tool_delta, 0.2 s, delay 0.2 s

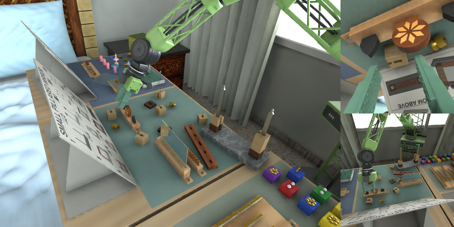R -191 520 766, -46 86 -21, 40 -1 -92, 49. Base. Camera 585, 3 59 81, 100 -4 0

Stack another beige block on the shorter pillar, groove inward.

R499498513500499500500 B500500500
